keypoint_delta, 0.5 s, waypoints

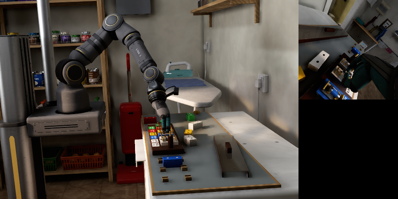R 48 342 1183, 9 100 1, 8 0 -100, 0, tips 15 30 90, 16 44 92, 5 38 53. Base. Camera 399, -1 18 98, 100 4 0

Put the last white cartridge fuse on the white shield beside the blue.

R500505500498501504501501495t501509495i501490494m500500501 B500500500
